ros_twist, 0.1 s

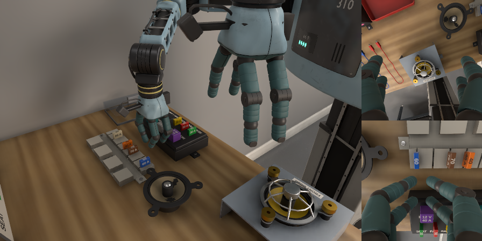R 469 -112 926, -1 -1 -100, 41 -91 0, 13, tips 19 -14 131, 19 14 131, -19 14 131, -19 -14 131. L 377 166 1156, 0 0 -100, 0 -100 0, 112, tips 19 66 131, 19 -66 131, -19 -66 131, -19 66 131. Base. Camera 536 452 1328, -21 -83 -52, -97 24 1

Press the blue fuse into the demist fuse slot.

right_twist: {linear: {x: 0.005, y: 0.010, z: -0.105}, angular: {x: 0.00, y: 0.00, z: 0.00}}
right_gripper: {position: 0.012}
right_thumb: {thumb_x: 0.000, thumb_y: 0.000, thumb_z: 0.000}
right_index: {index_x: 0.000, index_y: 0.000, index_z: 0.000}
right_middle: {middle_x: 0.000, middle_y: 0.000, middle_z: 0.000}
right_ring: {ring_x: 0.000, ring_y: 0.000, ring_z: 0.000}
left_twist: {linear: {x: 0.002, y: 0.004, z: -0.001}, angular: {x: 0.00, y: 0.00, z: 0.00}}
left_gripper: {position: 0.112}
left_thumb: {thumb_x: 0.000, thumb_y: 0.000, thumb_z: 0.000}
left_index: {index_x: 0.000, index_y: 0.000, index_z: 0.000}
left_middle: {middle_x: 0.000, middle_y: 0.000, middle_z: 0.000}
left_ring: {ring_x: 0.000, ring_y: 0.000, ring_z: 0.000}
cmd_vel: {linear: {x: 0.000, y: 0.000}, angular: {z: 0.00}}
